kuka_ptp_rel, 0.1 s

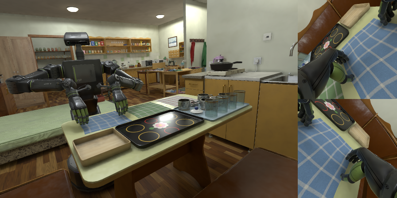R joints 79 37 -89 103 47 -66 62, 541 -104 32, 0 -1 -100, 98 20 0, 52, tips 15 14 124, 21 80 126, 4 80 125, -12 81 122, -27 83 109. L joints 53 32 -57 107 32 -86 53, 523 110 29, -1 0 -100, -100 8 1, 51, tips 15 -14 125, 21 -80 126, 4 -80 125, -12 -81 122, -27 -83 109. Torso joints 290. Base. Camera 1454 -180 328, -85 47 -23, 50 86 -7

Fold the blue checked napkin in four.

R: PTP_REL {A1 -0.34, A2 -0.09, A3 -0.10, A4 -0.13, A5 -0.39, A6 0.21, A7 0.14}
R: GRIP(51.7)
L: PTP_REL {A1 -0.30, A2 0.00, A3 -0.14, A4 -0.16, A5 -0.29, A6 0.37, A7 0.02}
